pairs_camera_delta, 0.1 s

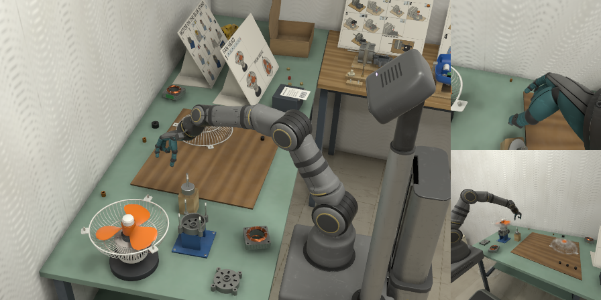R -193 28 1780, -24 91 34, -72 -40 56, 37, tips 12 5 105, 13 73 106, 5 36 62. Base. Camera 1297, -1 -81 -59

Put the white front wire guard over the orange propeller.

position x=+1 y=-1 z=+2 rotation rx=-0.2 ry=+0.0 rz=+0.0 grip=+1 thumb thumb_x=+0 thumb_y=+0 thumb_z=+0 index index_x=+0 index_y=+0 index_z=+0 middle middle_x=+0 middle_y=+0 middle_z=-1 | base forward=+0 left=-39 turn_left=+0.0
